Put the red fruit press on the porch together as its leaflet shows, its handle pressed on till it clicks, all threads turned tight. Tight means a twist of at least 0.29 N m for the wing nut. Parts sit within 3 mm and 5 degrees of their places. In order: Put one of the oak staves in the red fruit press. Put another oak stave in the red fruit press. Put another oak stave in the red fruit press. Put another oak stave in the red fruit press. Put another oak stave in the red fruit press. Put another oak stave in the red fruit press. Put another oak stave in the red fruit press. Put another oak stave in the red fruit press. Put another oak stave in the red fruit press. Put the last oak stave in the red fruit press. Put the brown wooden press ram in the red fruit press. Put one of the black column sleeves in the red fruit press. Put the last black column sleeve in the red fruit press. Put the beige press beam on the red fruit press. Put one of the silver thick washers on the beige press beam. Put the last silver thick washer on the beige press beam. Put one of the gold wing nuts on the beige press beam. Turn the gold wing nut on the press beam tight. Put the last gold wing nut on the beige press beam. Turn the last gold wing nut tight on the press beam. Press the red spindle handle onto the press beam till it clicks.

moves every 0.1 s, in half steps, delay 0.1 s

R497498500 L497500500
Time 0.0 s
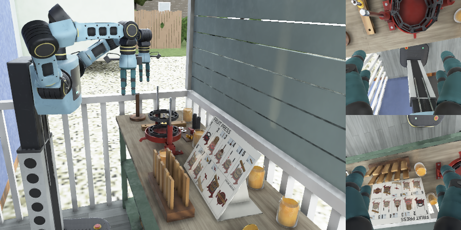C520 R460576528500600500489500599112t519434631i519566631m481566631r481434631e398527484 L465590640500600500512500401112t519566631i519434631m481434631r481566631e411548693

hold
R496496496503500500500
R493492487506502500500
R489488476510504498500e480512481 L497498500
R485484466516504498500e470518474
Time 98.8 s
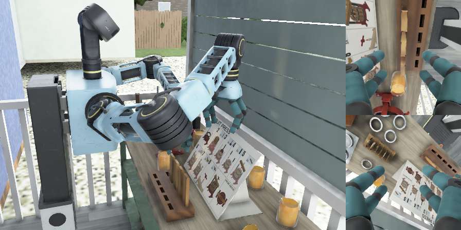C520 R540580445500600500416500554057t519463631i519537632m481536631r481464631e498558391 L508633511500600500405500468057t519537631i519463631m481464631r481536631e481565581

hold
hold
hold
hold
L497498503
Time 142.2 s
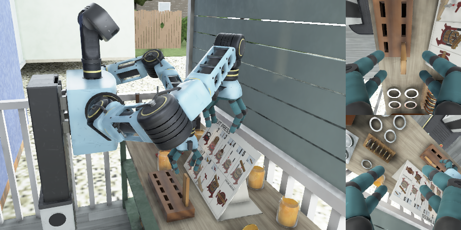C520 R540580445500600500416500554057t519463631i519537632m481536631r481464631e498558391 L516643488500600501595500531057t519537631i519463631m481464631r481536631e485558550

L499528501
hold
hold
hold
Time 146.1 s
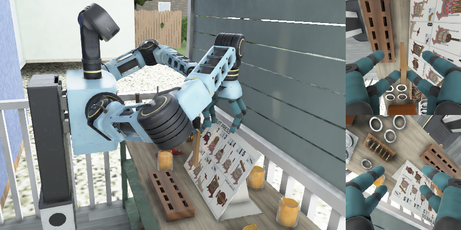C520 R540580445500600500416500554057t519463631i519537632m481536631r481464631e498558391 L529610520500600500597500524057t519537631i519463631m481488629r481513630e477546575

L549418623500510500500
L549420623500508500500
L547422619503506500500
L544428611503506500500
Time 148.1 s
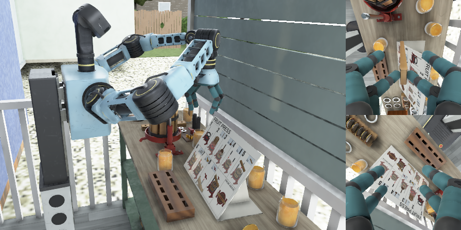C520 R528579487500600499412501548057t519463631i519537632m481536631r481464631e490558427 L524587595500600500597500524057t519537631i519463631m481488629r481513630e452545616

L502498486 B499516505
B501510503
B504517505
B507532510
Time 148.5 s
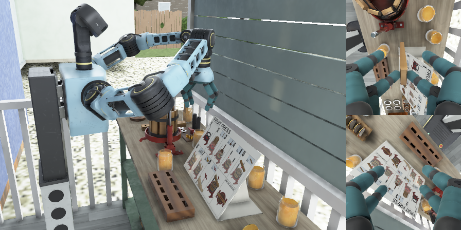C520 R527580491500600500412500547057t519463631i519537632m481536631r481464631e489558433 L522587599500600500597500525057t519537631i519463631m481488629r481513630e449545620

B509545515
B510554518
B511555518
B510550516
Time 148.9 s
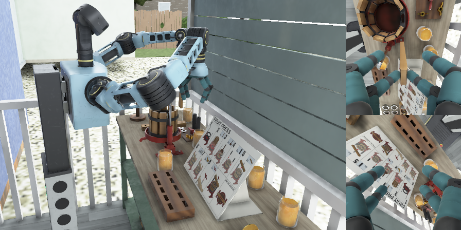C520 R524580518500600500410500543057t519463631i519537632m481536631r481464631e490557454 L513587627500600500596500529057t519537631i519463631m481488629r481513630e441545641

B508540513
B505526508
B502511503
hold
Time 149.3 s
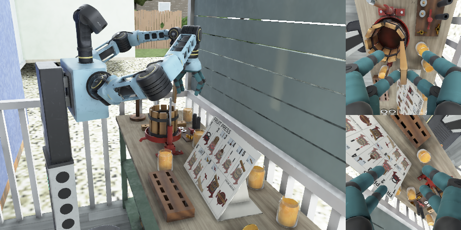C520 R521580537500600500408500540057t519463631i519537632m481536631r481464631e488558474 L507587645500600500595500532057t519537631i519463631m481488629r481513630e433545658

hold
hold
hold
hold
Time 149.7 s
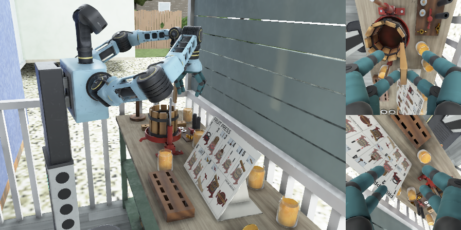C520 R521580535500600500408500540057t519463631i519537632m481536631r481464631e488558474 L507587643500600500595500532057t519537631i519463631m481488629r481513630e433545659

hold
hold
hold
hold
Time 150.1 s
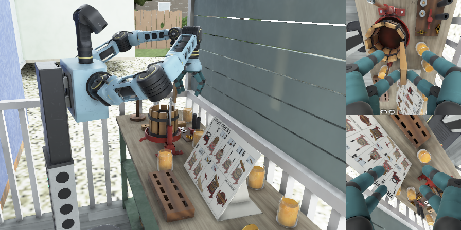C520 R521580535500600500408500540057t519463631i519537632m481536631r481464631e488558475 L507587643500600500595500532057t519537631i519463631m481488629r481513630e433545659

hold
hold
L503518503
L508536500
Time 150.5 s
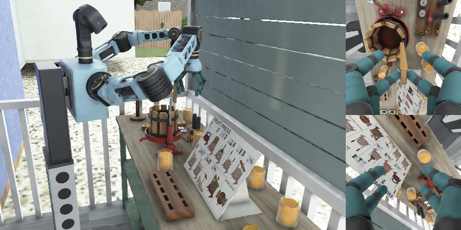C520 R521580535500600500408500540057t519463631i519537632m481536631r481464631e488558475 L507587643500600500595500532057t519537631i519463631m481488629r481513630e433545659

L508552500
L506554500
L500552503
L497546503
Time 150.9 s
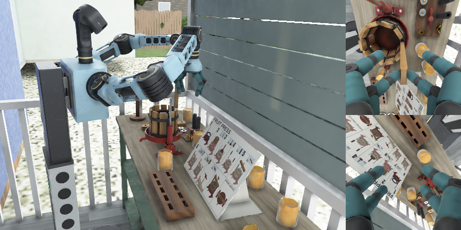C520 R521580535500600500408500540057t519463631i519537632m481536631r481464631e488558475 L509596643500600500595500532057t519537631i519463631m481488629r481513630e434548659

L496530502
hold
hold
hold
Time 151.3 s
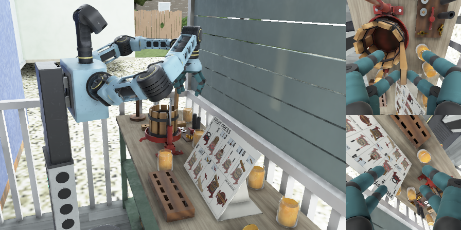C520 R521580535500600500408500540057t519463631i519537632m481536631r481464631e488558474 L509601643500600500595500532057t519537631i519463631m481488629r481513630e434550661

hold
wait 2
L494498500
L493498502
hold
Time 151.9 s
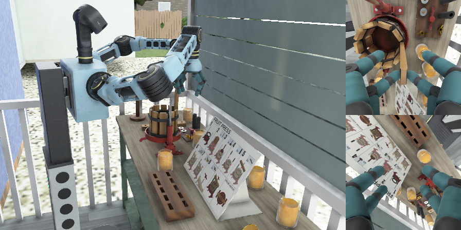C520 R521580535500600500408500540057t519463631i519537632m481536631r481464631e488558475 L509601643500600500595500532057t519537631i519463631m481488629r481513630e434550661

L496498502
hold
hold
L499502499
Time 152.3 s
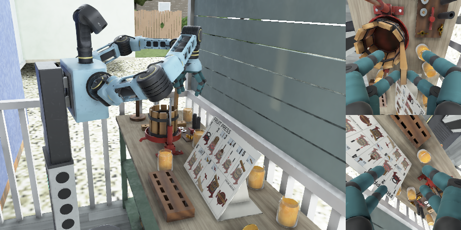C520 R521580535500600500408500540057t519463631i519537632m481536631r481464631e488558475 L509601643500600500595500532057t519537631i519463631m481488629r481513630e434550661

L499506499
L499510499
L497514500
L497518500
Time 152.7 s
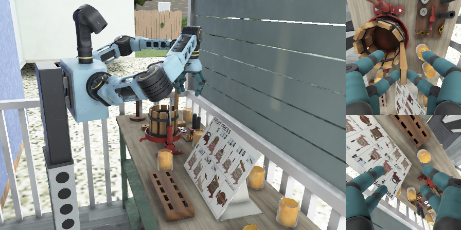C520 R521580535500600500408500540057t519463631i519537632m481536631r481464631e488558475 L509602643500600500595500532057t519537631i519463631m481488629r481513630e434551661

L496518502
L496512502
hold
hold
